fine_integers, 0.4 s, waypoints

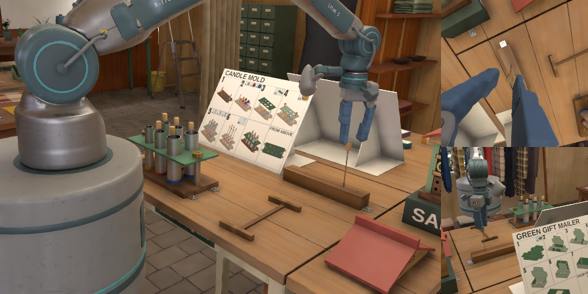R 727 110 182, 0 0 -100, -96 27 0, 30. Base. Camera 60 -791 522, 31 89 -33, 95 -32 3
72673,11041,18196,18998,-24969,-32,3007,0,0,0

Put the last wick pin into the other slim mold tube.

72796,11062,15932,19000,-24974,-32,3007,-3,6,0
